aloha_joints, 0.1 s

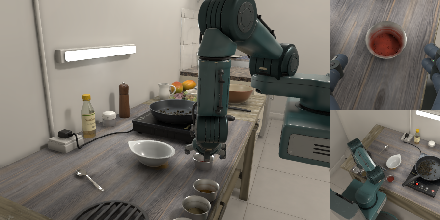R joints -1 -66 56 126 -44 49 -89, 355 61 76, 26 -72 -64, -94 -34 1, 87, tips 0 -51 122, 10 50 123, -10 50 123. Torso joints 729. Camera 158 744 426, 42 -86 -30, -90 -44 1
[-0.012, -1.152, 0.980, 2.194, -0.770, 0.848, -1.548, 0.82, 0.000, -0.051, 0.122, 0.010, 0.050, 0.123, -0.010, 0.050, 0.123, 0.729]

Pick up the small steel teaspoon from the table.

[-0.005, -1.156, 0.995, 2.192, -0.781, 0.839, -1.536, 0.82, 0.000, -0.051, 0.122, 0.010, 0.050, 0.123, -0.010, 0.050, 0.123, 0.729]
